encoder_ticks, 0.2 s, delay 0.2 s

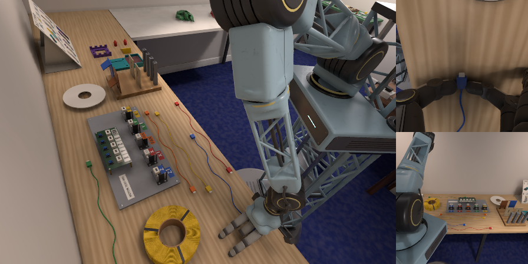R joints -25 65 30 134 -119 32 136, 291 330 3, 3 1 -100, 91 42 3, 13, tips 0 -21 157, 30 116 164, 0 16 158, -30 116 164. Torso joints 666. Base. Camera 601 589 762, -14 -68 -72, -99 7 12
1762,2782,2388,3570,697,2409,3599,13,0,-21,157,30,116,164,0,16,158,-30,116,164,666,0,0,2048

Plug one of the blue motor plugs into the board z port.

1758,2752,2383,3575,752,2374,3560,0,0,-18,156,30,108,170,0,12,156,-30,108,170,666,0,0,2048
